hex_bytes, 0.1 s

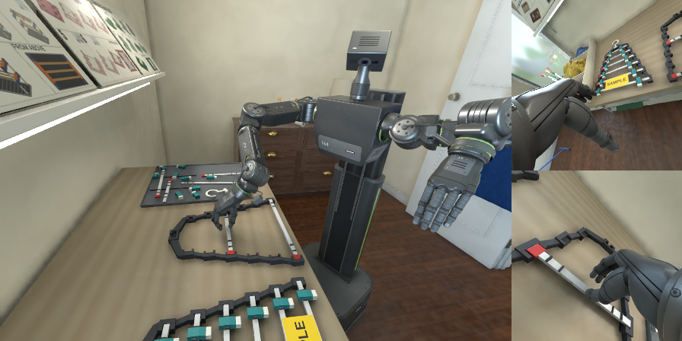R -82 488 612, 0 100 -1, -98 -1 -21, 19, tips 12 23 105, 20 55 106, 5 55 106, -8 34 55, -18 33 50. L 351 254 379, 0 100 0, 78 0 63, 81, tips 13 10 103, 18 -89 104, 3 -90 105, -11 -90 102, -24 -88 86. Base. Camera 523, 2 42 91, 100 -4 0

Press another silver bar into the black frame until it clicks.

7F882281381B7F97FEC25800800800800800800800800800800800800800800800800800800800800800000800800800800800800800800800800800800800800800800800800
